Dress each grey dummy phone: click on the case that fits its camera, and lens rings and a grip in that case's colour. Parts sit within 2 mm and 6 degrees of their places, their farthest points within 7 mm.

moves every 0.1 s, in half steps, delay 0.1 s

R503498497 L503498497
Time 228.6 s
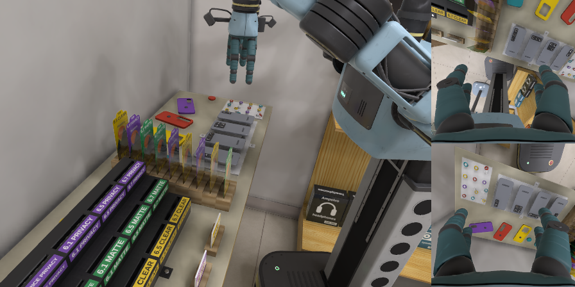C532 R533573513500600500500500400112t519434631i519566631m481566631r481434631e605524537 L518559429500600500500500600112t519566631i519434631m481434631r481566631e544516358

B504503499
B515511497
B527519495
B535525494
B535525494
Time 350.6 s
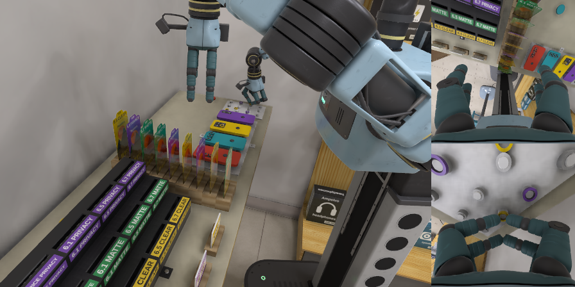C532 R557640557515599508453500588006t519489609i519511609m481506608r481494608e604539527 L495559400500600500502500600112t519566631i519434631m481434631r481566631e526517332

R502482499t500507495i500489492m500492494r500508494
R500462494i500489493m500493495r500507495
R489440478t500507496i500490494m500494496r500506496
R475428455e521486490
R457436429t500506496m500495496e512496495
R442454407r500505496
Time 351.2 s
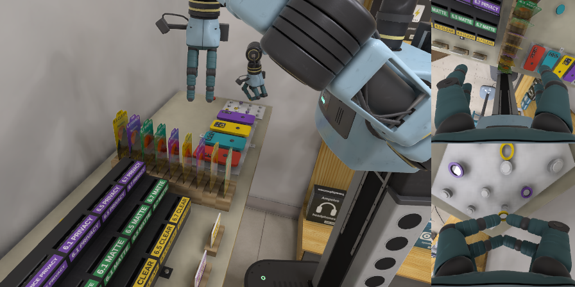C532 R555632554515599508453500588006t519490609i519512610m481505607r481494607e607536526 L495558401500600500502500600112t519566631i519434631m481434631r481566631e526517332

R432474393t500505497i500490492
R427488386
R427496384
R426498382
R426498382
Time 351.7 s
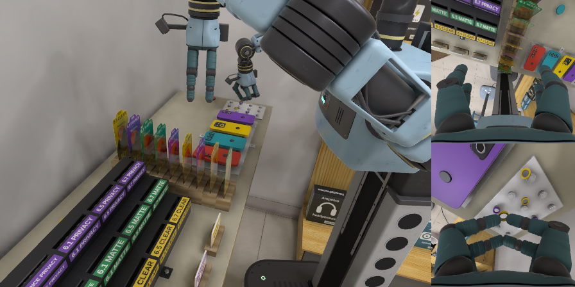C532 R542627535515598509453500588006t519490609i519512610m481505607r481494607e603539528 L495559401500600500502500600112t519566631i519434631m481434631r481566631e526517332

R426498382
R426498382
R427500384
R428502385
R433504391
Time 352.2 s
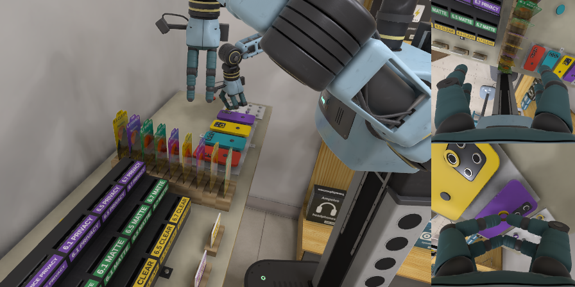C532 R527627512515598508453500588006t519490609i519512610m481505607r481494607e587549531 L495558401500600500502500600112t519566631i519434631m481434631r481566631e526517332

R445508411
R460514432
R478512459
hold
R498502491
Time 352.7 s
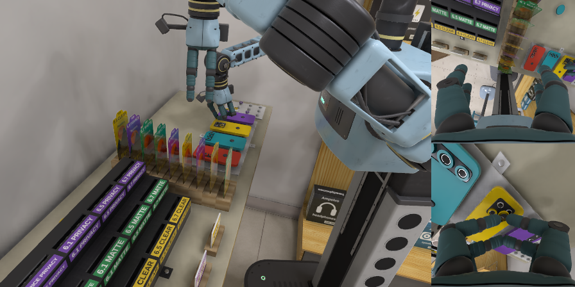C532 R516629495515598508454500589006t519490609i519512610m481505607r481494607e572561530 L495559400500600500502500600112t519566631i519434631m481434631r481566631e526517332

R500500497500500500500
hold
hold
R503510497i500488490m500494495r500506495
R505520496t500507495i500486487m500491493r500509493
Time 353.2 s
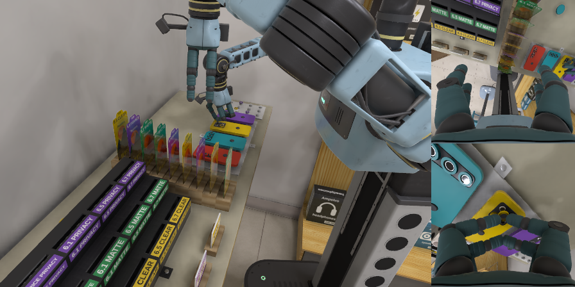C532 R515629494515598508454500589006t519490609i519512610m481505607r481494607e571561529 L495559401500600500502500600112t519566631i519434631m481434631r481566631e526517332

R505524496
R503522497t500508495i500485488
R502518499r500509493
R502516499i500486488
R502518499t500509494
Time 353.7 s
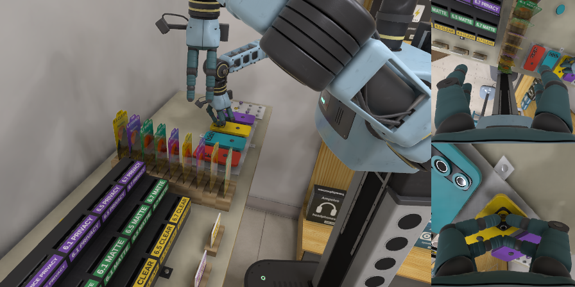C532 R516633494516598508454500589006t519489610i519511609m481505607r481494607e571563529 L495559401500600500502500600112t519566631i519434631m481434631r481566631e526517332

R503524497
R503530497
R502532499t500509494i500486491
R502532499
R500526500
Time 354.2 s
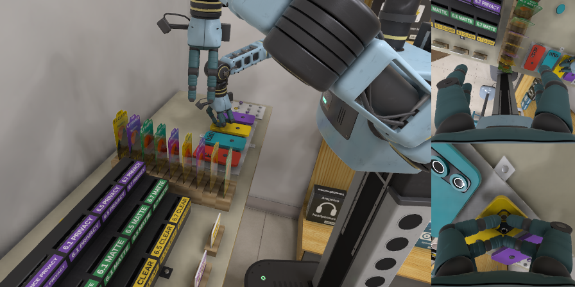C532 R516635494514599508454499589006t519490607i519513607m481505607r481494607e571563529 L496558400500600500502500600112t519566631i519434631m481434631r481566631e526517332

R500510500
R501492502
R501490502
R502490499
hold
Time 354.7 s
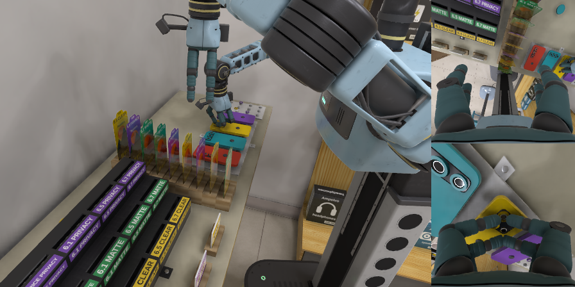C532 R516634494514599508454500589006t519489608i519512608m481505607r481494607e571563529 L495559400500600500502500600112t519566631i519434631m481434631r481566631e526518332

hold
hold
hold
R502498499t500505497i500493495m500495497r500505497
Rt500500499i500500499m500500499r500499500
R503482503500496500500t500498500i500502500m500502500r500498500
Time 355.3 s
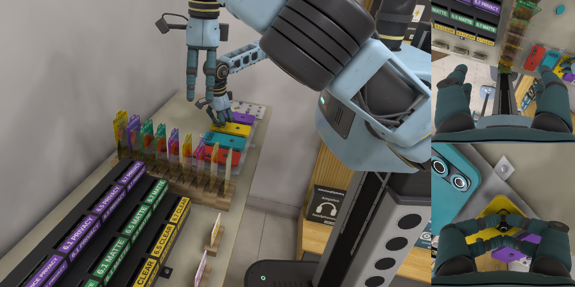C532 R516634494516598508454500589006t519489610i519512610m481505607r481494607e571563529 L495558401500600500502500600112t519566631i519434631m481434631r481566631e526517332

R505466512502492499500t500495500i500505500m500504500r500496500
R509462532503480495500t500493500i500506500m500509500r500492500
R516468555506468492500t500495500i500504500m500509501r500492501
R517478572508458491500t500498500
R519484581509454489500m500504501r500496501
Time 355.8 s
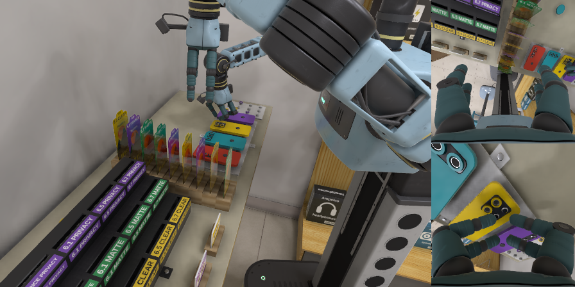C532 R517629500517598512443500582018t519483609i519517609m481514608r481486608e573560530 L495558401500600500502500600112t519566631i519434631m481434631r481566631e526517332

R518490582509454489500
R518492582511454491500
R519494584511452491500
R519496584512452492500
R519498581513452491500
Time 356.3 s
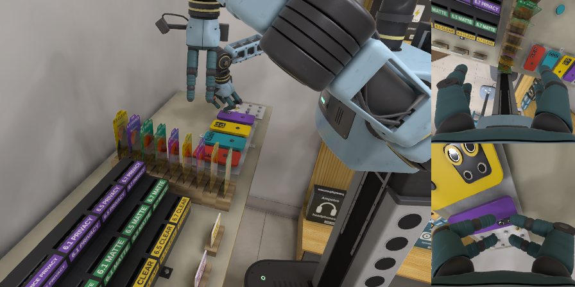C532 R520627517517596523420500560018t519483609i519517610m481516609r481484609e579556531 L495558401500600500502500600112t519566631i519434631m481434631r481566631e526517332

R519498581515452493500
R516500581513452494500
R518506579513452494500
R518516577515452495500e533484501
R516526568515454495500
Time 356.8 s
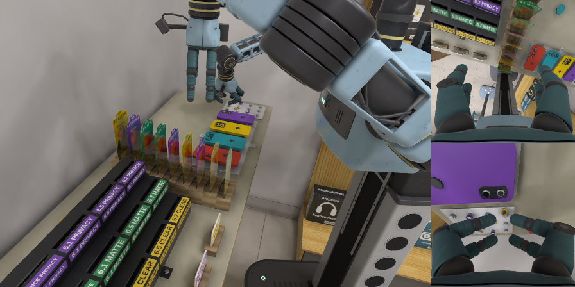C532 R523628534512592537405500531018t519483609i519517610m481516609r481484609e586550531 L495558401500600500502500600112t519566631i519434631m481434631r481566631e526517332

R512540551512460498500
R507546533510468499500
R503536516507478499500
hold
hold
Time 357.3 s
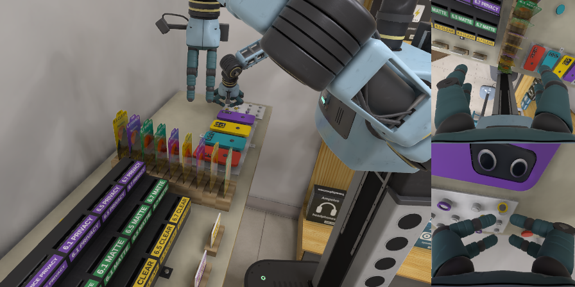C532 R524635543504589545400500507018t519483609i519517610m481516609r481484609e589549531 L495559401500600500502500600112t519566631i519434631m481434631r481566631e526517332

R502500499501498502500
hold
hold
R503504497500498500500
R502510496500496500500
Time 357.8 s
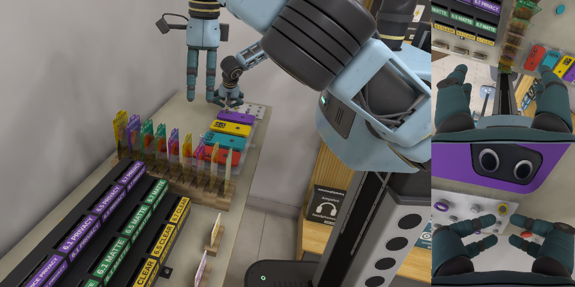C532 R524636543503589546400500506018t519483609i519517610m481516609r481484609e589549531 L495558401500600500502500600112t519566631i519434631m481434631r481566631e526517332

R500514497
R502514499
R502512499
R502510499
hold
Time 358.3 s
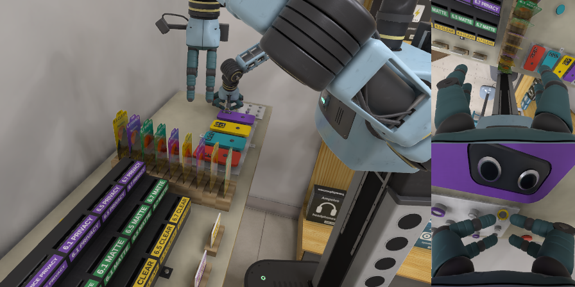C532 R524638543502589546400500504018t519483609i519517610m481516609r481484609e588550531 L495559401500600500502500600112t519566631i519434631m481434631r481566631e526517332

hold
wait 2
Rt500505499i500495499m500496500r500505500
hold
Rt500505500i500495500m500495501
Rt500505500i500495500m500495500r500505500
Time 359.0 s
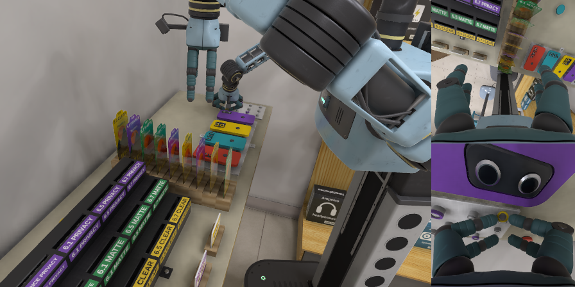C532 R524639543502589546400500504011t519486609i519514609m481514609r481486609e588551531 L495559401500600500502500600112t519566631i519434631m481434631r481566631e526517332

Rt500503500i500495500m500495500r500505500
Rt500499500i500499500m500495500r500505500
Ri500500499m500495500r500505500
Rm500495500r500504500
Rt500504498i500495496m500497497r500503497
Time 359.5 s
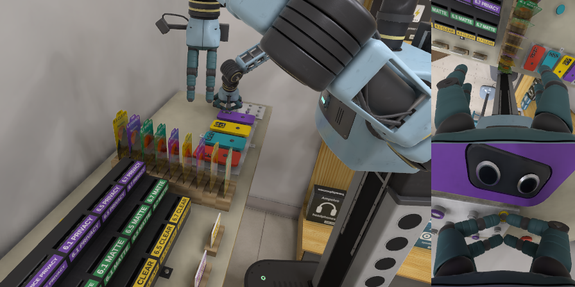C532 R524639543502589545400500504007t519488609i519512610m481508609r481493609e588550531 L495559400500600500502500600112t519566631i519434631m481434631r481566631e526517332

Rr500502497
hold
Ri500494497r500502498
Ri500493497m500497498r500503498
Rt500504498i500492496
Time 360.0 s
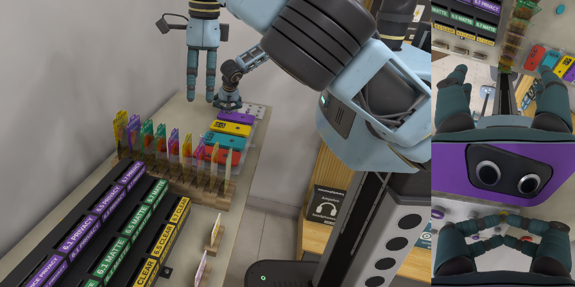C532 R524639543502589545400500504006t519489609i519512609m481506608r481494608e588550531 L495558400500600500502500600112t519566631i519434631m481434631r481566631e526517332

Ri500492495m500496497r500504497
hold
Rt500505497i500491493m500495496r500505496
R503490500498502501500i500490493r500506496
R504470499498504501500t500506497m500494496
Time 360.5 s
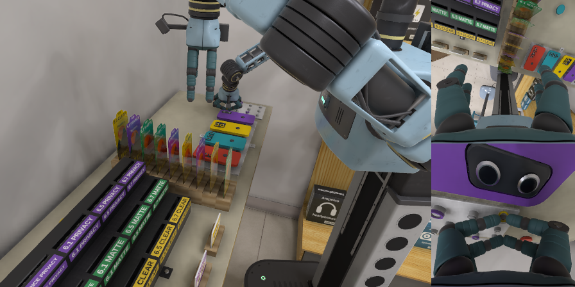C532 R524639543502589545400500504006t519489609i519512610m481506607r481494607e588550531 L495559400500600500502500600112t519566631i519434631m481434631r481566631e526517332

R503452492496514501500t500506496i500489492m500494495r500506495
R503438482493526501500m500494496r500506496
R503440466490538501500
R501448452488544502500i500490492r500505496
R499462438487548503500m500495496
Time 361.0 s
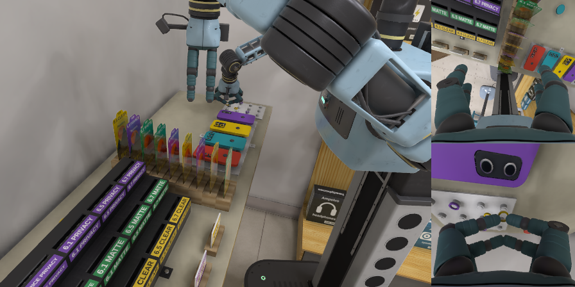C532 R525630540507591541402500519006t519489609i519512610m481506607r481495607e590548531 L495558400500600500502500600112t519566631i519434631m481434631r481566631e526517332

R497474429487548503500
R496484425488548505500
R496492422487548506500t500505497i500490493
R496496419488548508500r500505497
R496498419488550508500m500495497
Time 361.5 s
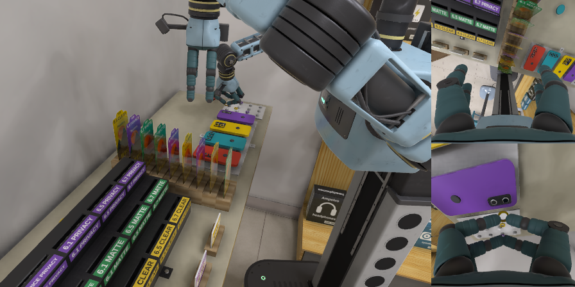C532 R524626525516594529413499550006t519489609i519512610m481506607r481495607e586551531 L495559401500600500502500600112t519566631i519434631m481434631r481566631e526517332

R498500418488550508500
R496500419489548509500
R496502419489548509500
R495504417491548511500
R495508420491546511500
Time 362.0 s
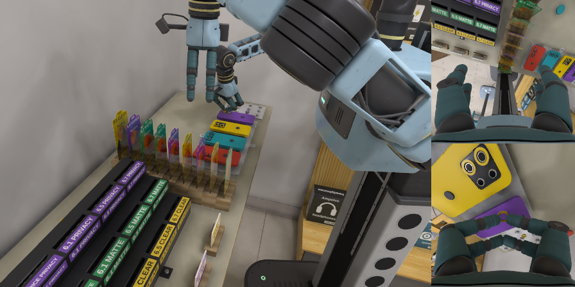C532 R523626509517597516435499576006t519489609i519511610m481506607r481495607e582554531 L495558401500600500502500600112t519566631i519434631m481434631r481566631e526517332

R497514429492540509500
R499516446495528507500
R500510466
R501504483498508501500
hold
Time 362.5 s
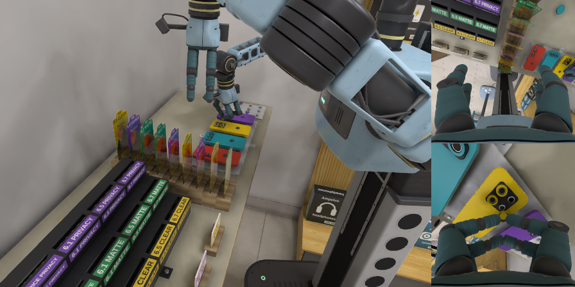C532 R522629498515598509453500588006t519489609i519511610m481506607r481495607e578556531 L495559401500600500502500600112t519566631i519434631m481434631r481566631e526517332

hold
hold
hold
R502512499t500507495i500487489m500492493r500508493
R502522499t500508495i500486488m500491493r500509493
R502526499500498500500i500485488
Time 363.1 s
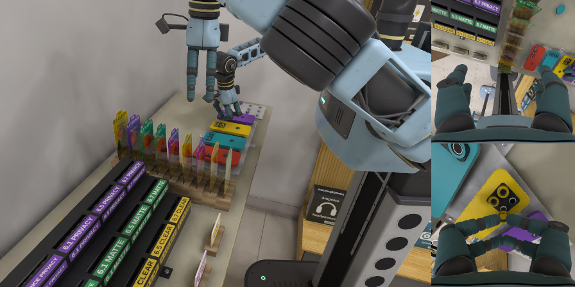C532 R522630497516598508454500589006t519489609i519511610m481506607r481495607e578557531 L495559401500600500502500600112t519566631i519434631m481434631r481566631e526517332

R502524499r500509493
R502518499
R503516497
R503520497
R503524497
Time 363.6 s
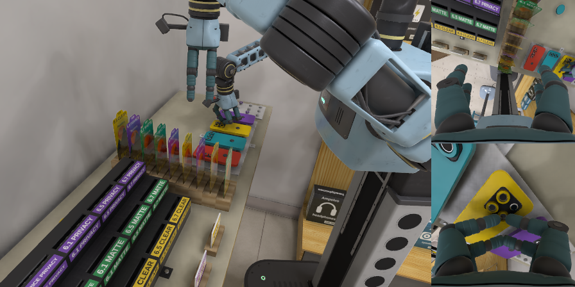C532 R522634497515598508453500588006t519489609i519511609m481506607r481495607e577558531 L495558401500600500502500600112t519566631i519434631m481434631r481566631e526517332

R502530499
R502532499t500509494i500486491
R502532499
R502526499
R502510499
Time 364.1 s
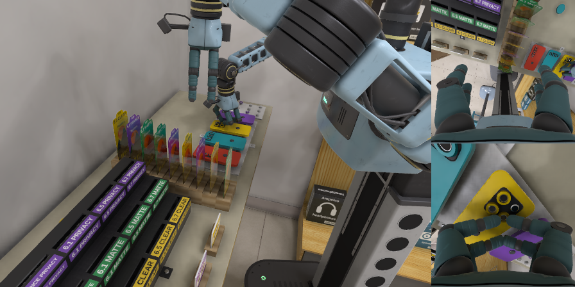C532 R522635497513599508453499588006t519490607i519512606m481506607r481495607e577558531 L496558400500600500502500600112t519566631i519434631m481434631r481566631e526517332

R502492499
R502490499
R502490499
hold
hold
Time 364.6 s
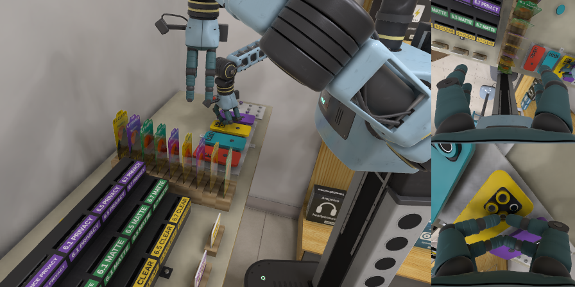C532 R522634498515599508453500588006t519489609i519511609m481506607r481495607e577558531 L495559401500600500502500600112t519566631i519434631m481434631r481566631e526517332

hold
hold
R502498496t500505497i500493495m500495497r500505497
R502498499t500500499i500500499m500500499r500499500
R504482502t500498500i500502500m500502500r500498500
R508466512t500495500i500505500m500504500r500496500
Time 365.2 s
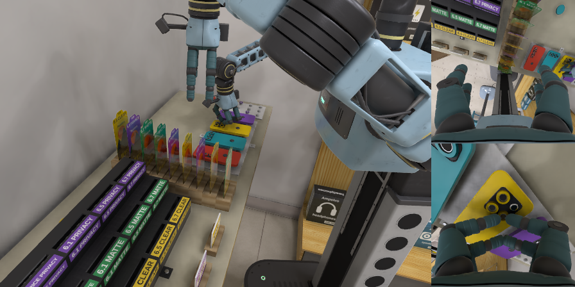C532 R522634497515598508453500588006t519489610i519511610m481506607r481494608e577558531 L495558401500600500502500600112t519566631i519434631m481434631r481566631e526517331

R516462544t500493500i500506500m500508500r500491500
R528468579t500495500m500508501r500491501
R538480609i500502499m500507501
R546488624m500504501e572452499
R549494632t500501500
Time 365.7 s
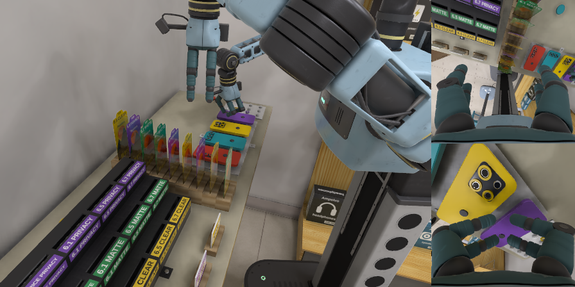C532 R525628508515599508453500588018t519483609i519517610m481514608r481485608e585551531 L495558401500600500502500600112t519566631i519434631m481434631r481566631e526517332

R549496634
R549502634
R548510633
R543534618
R536556601
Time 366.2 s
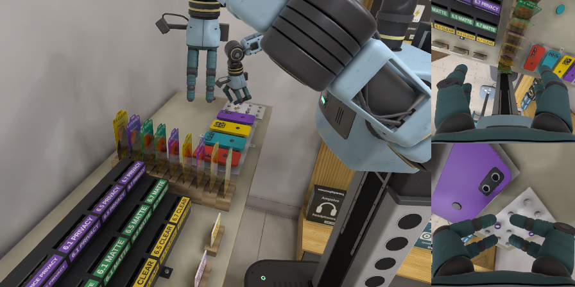C532 R534628534516599507453501588017t519484609i519517609m481516609r481484609e596544530 L495558401500600500502500600112t519566631i519434631m481434631r481566631e526517332

R526566567
R517564538
R509546516
R504524505501500502500
hold
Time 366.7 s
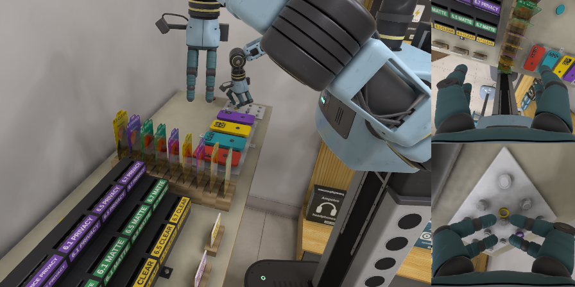C532 R539640548516598508453501588017t519484609i519517609m481516609r481484609e595545530 L495559401500600500502500600112t519566631i519434631m481434631r481566631e526517331

hold
hold
hold
R500502497t500505499i500495500m500496500r500504500
R502506496
Rt500505500i500495500m500495501r500504501
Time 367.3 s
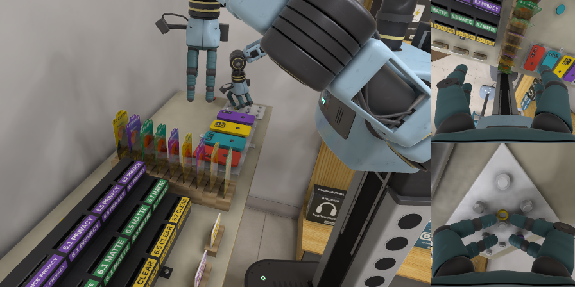C532 R539641548515599508453500588015t519484609i519516609m481516609r481484609e594545530 L495558401500600500502500600112t519566631i519434631m481434631r481566631e526517332

Rt500505500i500495500m500495500r500504500
Rt500499500i500500501m500495500r500505500
Rt500499500m500495500r500505500
Ri500500499m500495500r500505500
Rm500495500r500505500
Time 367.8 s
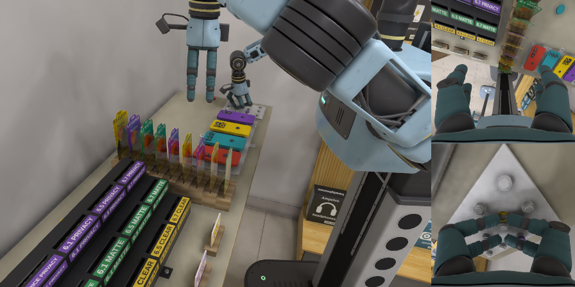C532 R539642548515599508453500588008t519488609i519512609m481509609r481491609e594545531 L495558400500600500502500600112t519566631i519434631m481434631r481566631e526517332

Rt500501499i500497498m500498498r500502498
Rt500502499i500495498m500498497r500502497
Rt500503499m500497497r500503497
Ri500495498
R503498500m500497498r500504498
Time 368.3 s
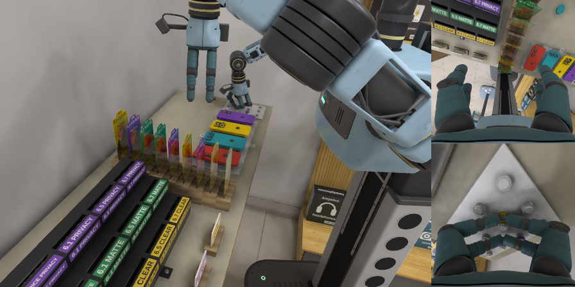C532 R539642548515599508453500588007t519488608i519511608m481506608r481493608e594545531 L495559400500600500502500600112t519566631i519434631m481434631r481566631e526517332

R503480500t500504498i500494497m500496497r500504497
R502460496m500495497r500505497
R495432478t500505497i500493495m500495496r500505496
R484418456i500492495m500494496r500506496
R469424424t500506496i500491493m500494495
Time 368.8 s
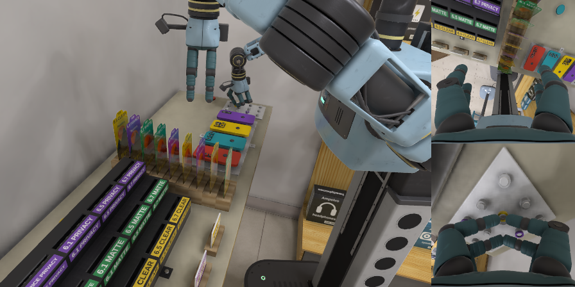C532 R539637548515599508453500588006t519489609i519511609m481506608r481494608e596544530 L495559401500600500502500600112t519566631i519434631m481434631r481566631e526517332

R455444399e490514503
R448468381
R443484372i500491494m500494496
R444494369
R444496369
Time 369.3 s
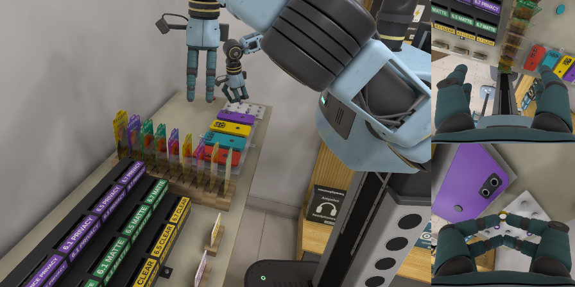C532 R531627529515598508453500588006t519489609i519511609m481505608r481494608e594545531 L495559401500600500502500600112t519566631i519434631m481434631r481566631e526517332

R446500372t500505497
R449504378500500500500
R458510399
R469514424
R481512453
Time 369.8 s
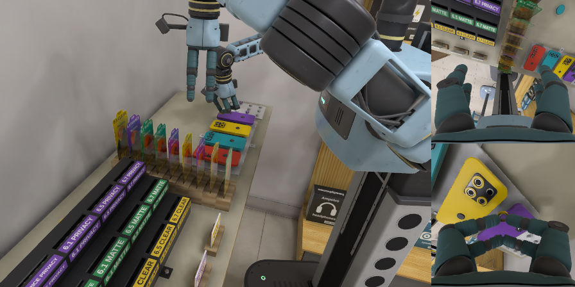C532 R520627505516598509453500588006t519489609i519511609m481505608r481494608e579556531 L495559400500600500502500600112t519566631i519434631m481434631r481566631e526517332

hold
hold
hold
hold
R502510499t500506496i500490492m500493495r500507495
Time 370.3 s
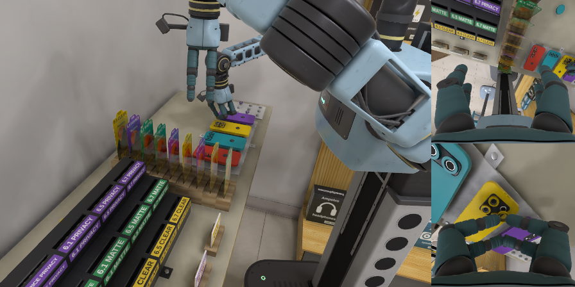C532 R517629499515598508453500588006t519489609i519511609m481505608r481494608e574559530 L495558401500600500502500600112t519566631i519434631m481434631r481566631e526517332

R502520499t500508495i500487490m500491493r500509493
R504524499t500508494m500490492r500510492
R504522499i500487489
R504518499
R502518499
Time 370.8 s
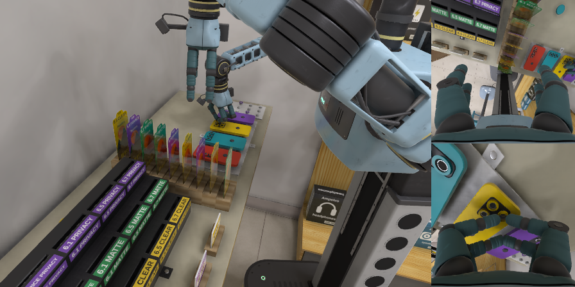C532 R517633499515598508453500588006t519489609i519511609m481505607r481495607e574560530 L495559401500600500502500600112t519566631i519434631m481434631r481566631e526517332

R500520497
R502524499
R502528499
R502532499i500487491
hold
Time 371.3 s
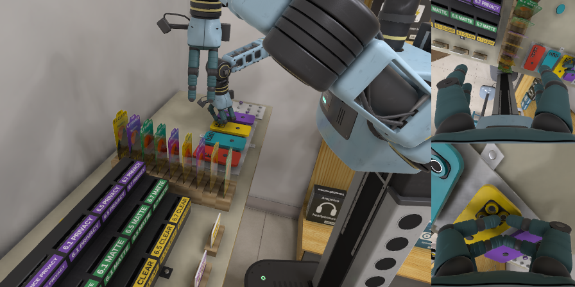C532 R517635499514599508453499588007t519489607i519512607m481505607r481495607e574560530 L496558400500600500502500600112t519566631i519434631m481434631r481566631e526517332

R502526499
R500508500
R500490500
R502488499
R502490499
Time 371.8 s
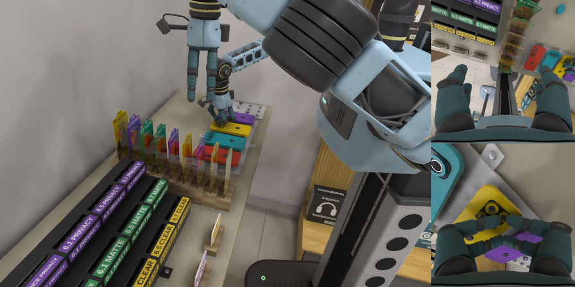C532 R517635499514599508453500588006t519489607i519512607m481505607r481495607e574560530 L495559400500600500502500600112t519566631i519434631m481434631r481566631e526518332

hold
hold
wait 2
Rt500507495i500490492m500493494r500507494
Rt500502498i500496497m500497498r500503498
R504482499t500499500i500501500m500501500r500499500
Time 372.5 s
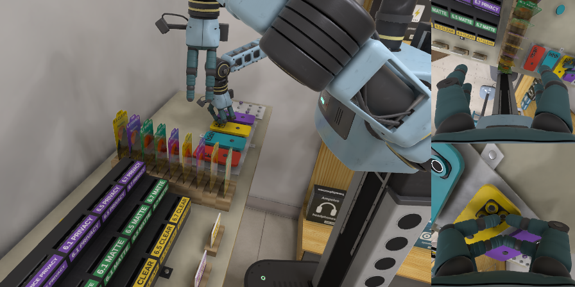C532 R517634499516598508453500588006t519489609i519511609m481505607r481495607e574560530 L495558401500600500502500600112t519566631i519434631m481434631r481566631e526517332

R510466505t500496500i500504500m500503500r500497500
R529460528t500494500i500506500m500506500r500494500
R552466555m500509500r500491500
R572478578t500498500m500508501r500492501
R585488590m500506501
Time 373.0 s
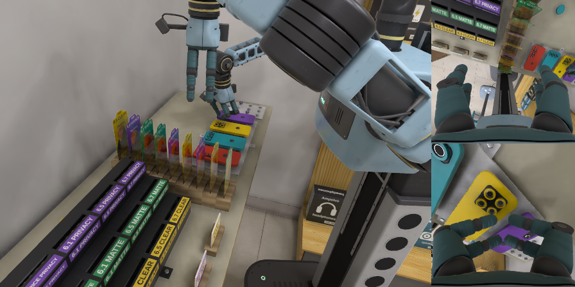C532 R521629503515598508453500588015t519484608i519516609m481511608r481489608e579556531 L495559400500600500502500600112t519566631i519434631m481434631r481566631e526517332

R590494596e598432492
R592496598
R592500598
R590510596
R584528589
